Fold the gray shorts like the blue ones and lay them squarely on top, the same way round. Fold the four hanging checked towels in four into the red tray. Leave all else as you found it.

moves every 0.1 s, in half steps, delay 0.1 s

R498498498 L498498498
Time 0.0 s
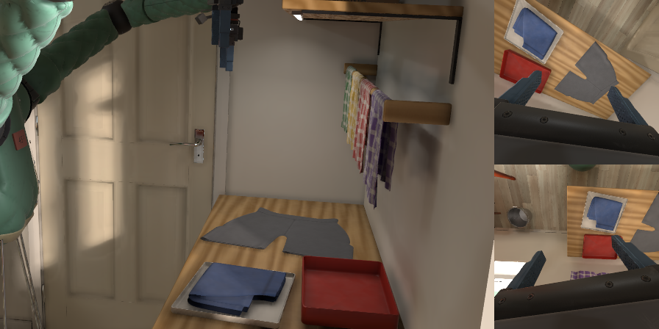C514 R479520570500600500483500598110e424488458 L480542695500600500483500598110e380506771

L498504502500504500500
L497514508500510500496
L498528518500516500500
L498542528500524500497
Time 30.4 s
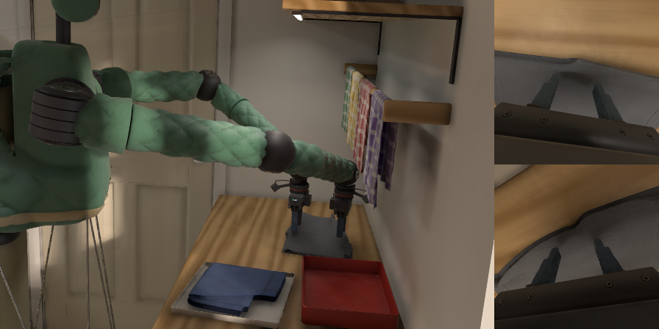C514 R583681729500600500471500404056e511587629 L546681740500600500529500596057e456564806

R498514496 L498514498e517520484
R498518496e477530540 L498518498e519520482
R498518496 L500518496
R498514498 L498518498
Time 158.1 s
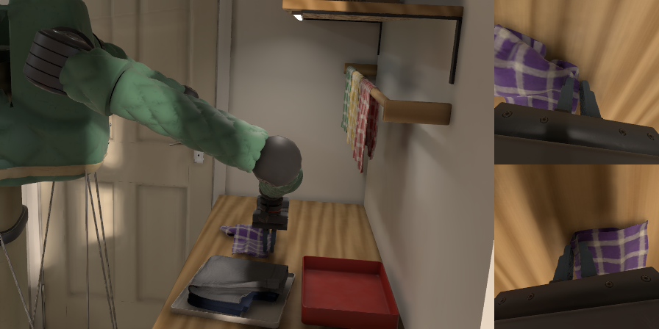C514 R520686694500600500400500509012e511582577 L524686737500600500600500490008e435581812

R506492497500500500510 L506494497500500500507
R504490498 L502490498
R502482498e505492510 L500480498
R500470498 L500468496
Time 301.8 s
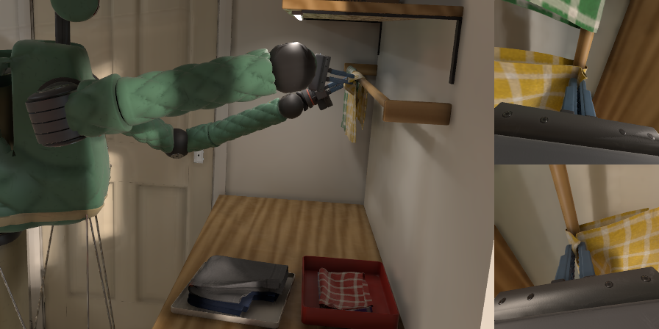C514 R579546709599514491486599501008e516529587 L585550758588453491453412504002e429622810

hold
hold
hold
hold
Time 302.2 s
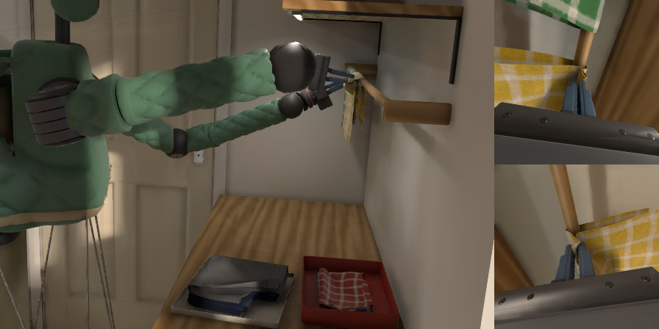C514 R579546709599514491486599501008e516529587 L585550758588453491453412504002e429622810

hold
hold
hold
hold
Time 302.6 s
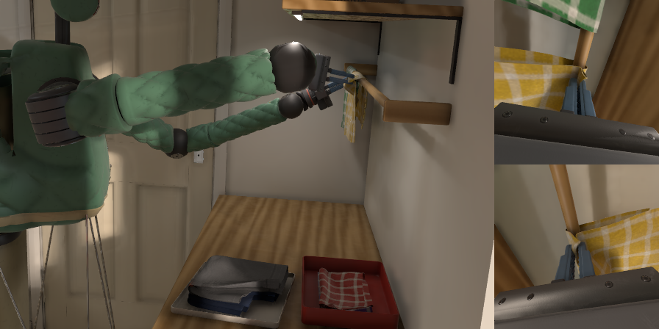C514 R579546709599514491486599501008e516529587 L585550758588453491453412504002e429622810

hold
hold
hold
hold
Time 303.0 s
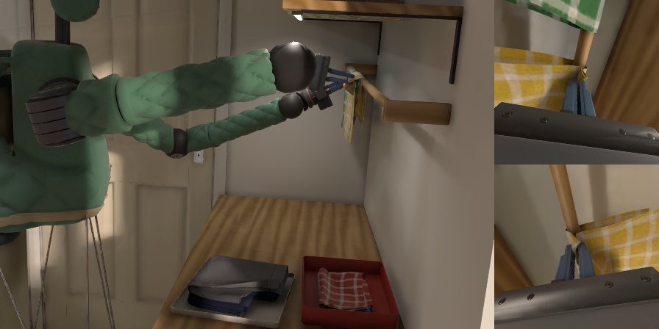C514 R579546709599514491486599501008e516529587 L585550758588453491453412504002e429622810

hold
hold
hold
hold
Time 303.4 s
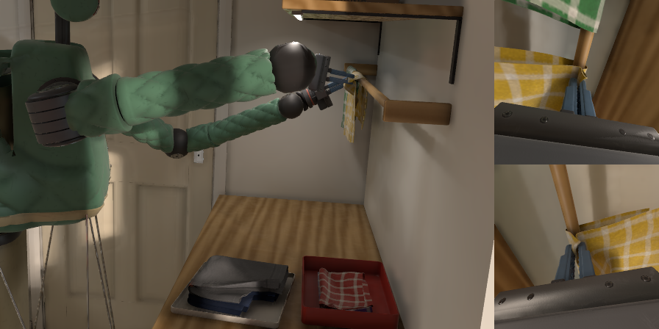C514 R579546709599514491486599501008e516529587 L585550758588453491453412504002e429622810

R494496497 L494494497501500506500
R488498497502500502500e501504512 L488494497501500512500
R480500500503500506500 L480492500502500520500
R474502500501500510500 L474496498502500528500
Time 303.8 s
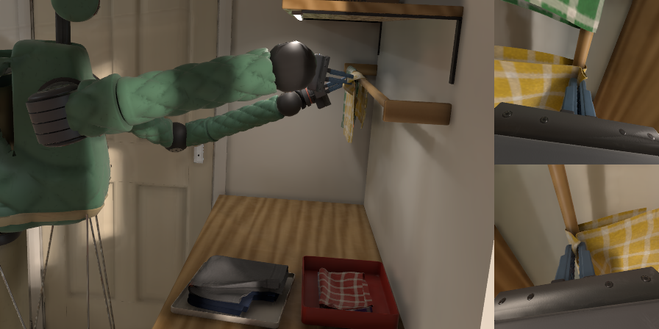C514 R578546709598515491485599501008e515529587 L584551758590458491458409504002e427617814

R472506498501500512500 L470496501503500534500
R472510498501500510500 L470502499505502536500
R472512498501500510500 L470504501505502536500
R472514498501500512500 L468506501503500536500
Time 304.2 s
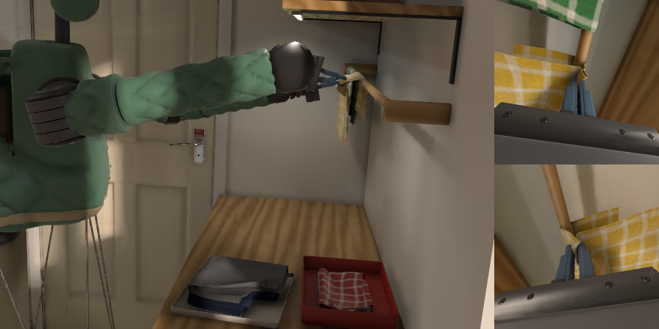C514 R572548709597523491477597502008e516529587 L578551759597480491480402502002e420593827

R470516499501500514500 L466506501503500538500
R468518499501500514500 L466508501503500538500
R466518501501500514500 L466512499503500536500
R464522501501500514500 L464518499503500538500
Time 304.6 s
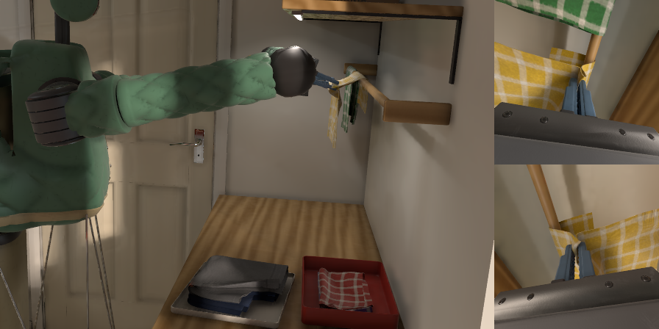C514 R566552710594532491468595503008e516532588 L571553760599505491505400500002e413573833

R464526501501500514500e505522514 L462522499503500538500
R464530499501500516500e505524514 L462526499503500538500
R466532499501502516500e505526514 L464530499503500536500e496464500
R466536499501500516500 L464532499503502536500e498472500
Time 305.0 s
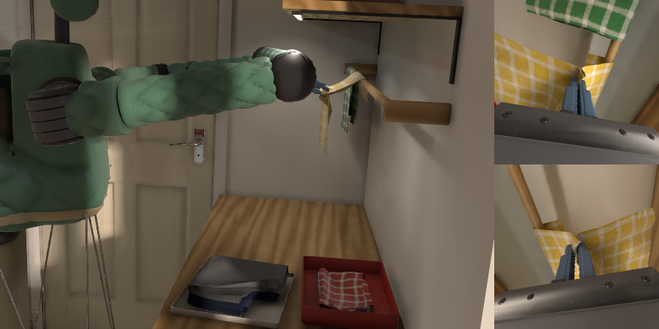C514 R559559711590542492458591503005e517535589 L564559760595531491531405497002e409562835

R464536499502500518500 L462534499503502536500e502476498
R464538499502500520500 L464536499503500534500
R462544499502500524500 L462540497503500532500
R462546497504500526500e507540509 L459546495503500532500
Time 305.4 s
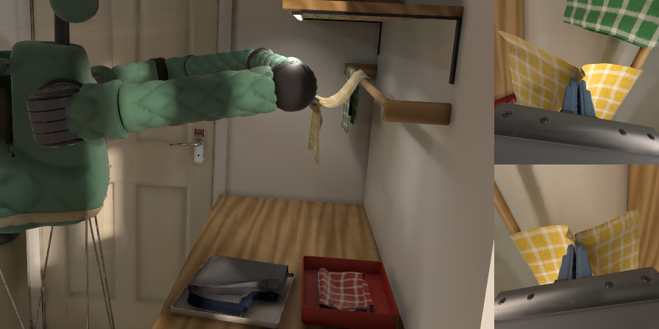C514 R552567711584554492446584504003e518540589 L556567761584553492553415495002e406556835

R460552497505500530500e503514506 L459552495505500530500
R461554495503500530500e502510502 L461554495505500530500
R467554493503500530500e504530502 L467556493503500530500
R475554490503500530500e506548499 L475554490503500530500
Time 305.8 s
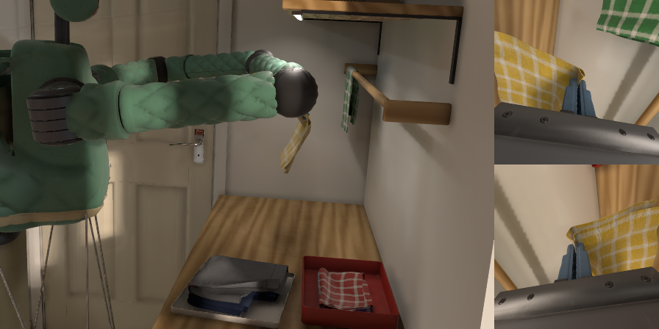C514 R544579711570571494430571506003e519544589 L548579761571571493570429493002e406555835

R484552483502500526500 L484552483502500526500
R490550477502500522500 L492548477502500522500
R493548466502500518500 L493548466502500520500
R494546458502500518500 L494546458502500518500
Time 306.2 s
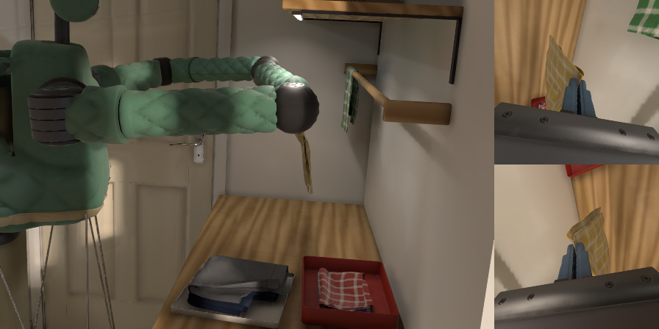C514 R541590708557582495418557507003e520552585 L546590757557582494582443492002e411556834

R496546454502500518500 L494546454504500518500
R496544454502500518500 L496544454504500518500
R498546456501500516500 L498544456501500516500e554506475
R503542460501500512500 L503542460501500512500
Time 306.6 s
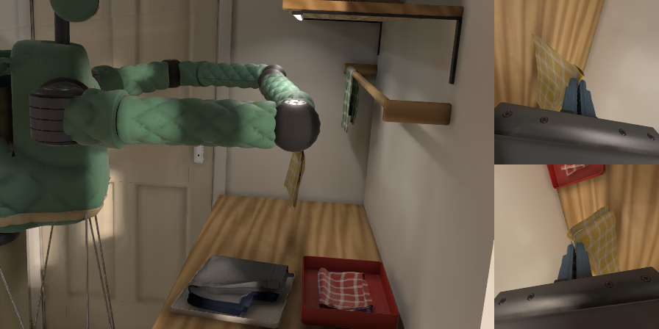C514 R541601699546589496412546508003e520561576 L545601748546589496588454491002e420557830

R507540463501500510500 L507538463501500510500
R511538465501502510500 L511538465501500510500
R517538466501500510500e496526474 L517536464501500510500
R521536466501500508500 L521536466501500508500
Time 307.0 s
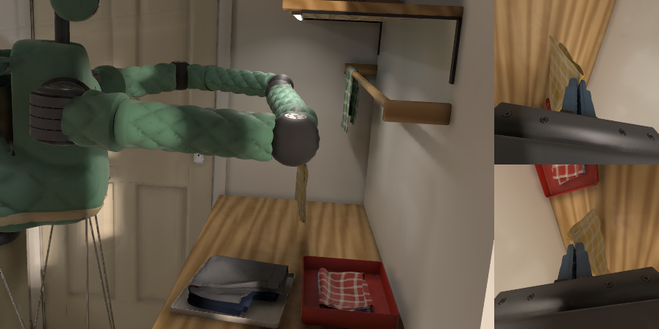C514 R543610691539592496408539508003e519567568 L548610741539592496592461491002e428558826

R523532468503500508500 L523534468501500508500
R521530470503500508500 L524530472501500508500
R518522476501500506500 L518520478e542506472
R513514485 L511512483500500504500
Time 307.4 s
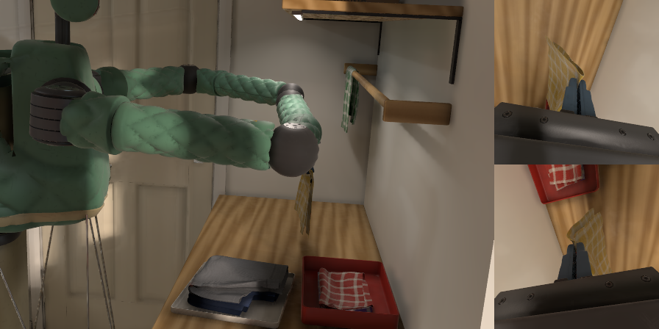C514 R549617685533594497406533509003e517571562 L553617735533594496594467491002e437561821

R505504494 L503502492
R500498496
hold
hold
